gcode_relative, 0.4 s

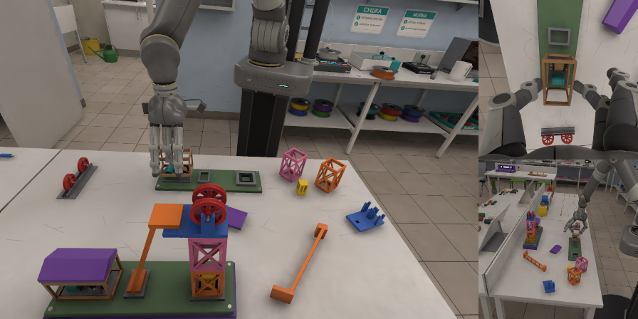R 512 -161 108, 7 8 -99, 94 33 9, 53, tips 0 -40 176, 30 97 175, 0 37 178, -30 97 175. Camera 1021 162 521, -79 -19 -59, -29 95 8

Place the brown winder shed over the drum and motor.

G91 G1 X0.0 Y0.3 Z-14.3 A0.0 B0.1 C0.0 S38.1
